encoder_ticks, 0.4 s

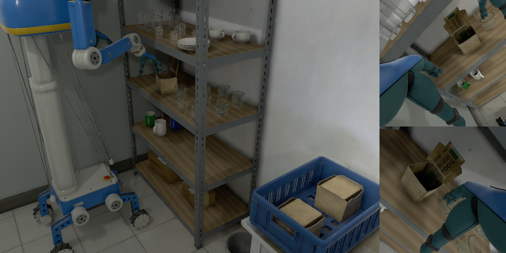R joints -10 12 -29 111 -12 -64 31, 427 -108 165, 0 0 -100, 100 0 0, 96, tips 15 -12 123, 21 106 124, 4 106 125. L joints -44 11 -29 143 -18 -64 17, 267 152 250, 0 0 -100, -100 0 0, 96, tips 15 12 123, 21 -106 124, 4 -106 125. Torso joints 886. Base. Camera -416 -1720 771, 50 73 -46, 82 -57 0
1934,2185,1724,3313,1911,1316,2403,96,15,-12,123,21,106,124,4,106,125,1549,2179,1716,3679,1843,1320,2247,96,15,12,123,21,-106,124,4,-106,125,886,0,0,2048

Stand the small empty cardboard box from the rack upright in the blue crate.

1942,2175,1719,3303,1901,1310,2404,96,15,-12,123,21,106,124,4,106,125,1557,2187,1733,3677,1867,1320,2245,96,15,12,123,21,-106,124,4,-106,125,886,-39,-48,2142
